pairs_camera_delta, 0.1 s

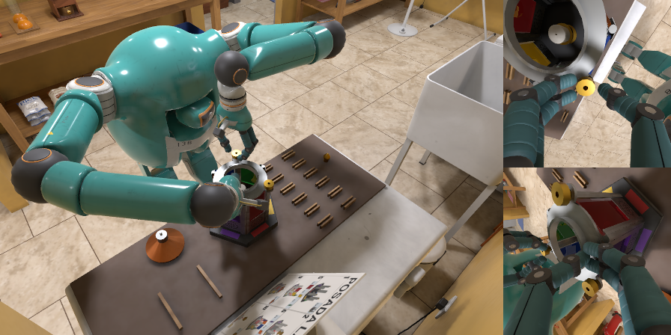R -36 61 753, 12 0 99, -12 99 1, 0, tips 0 -5 144, 12 3 146, -12 4 145. L -42 -45 835, 0 67 74, -88 -35 32, 26, tips 0 22 146, 12 -21 146, -12 -21 146. Base. Camera 777, 0 -67 -74

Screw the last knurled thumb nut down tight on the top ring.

R: position x=+0 y=+2 z=+3 rotation rx=-0.3 ry=-0.1 rz=+0.1 thumb thumb_x=+0 thumb_y=+4 thumb_z=-1 index index_x=+0 index_y=-1 index_z=+0 middle middle_x=+0 middle_y=-2 middle_z=-1 | L: position x=+1 y=+1 z=+0 rotation rx=+0.1 ry=-19.6 rz=-21.6 grip=+1 thumb thumb_x=+0 thumb_y=+0 thumb_z=+0 index index_x=+0 index_y=+0 index_z=+0 middle middle_x=+0 middle_y=+0 middle_z=+0 | base forward=+0 left=+0 turn_left=+0.0
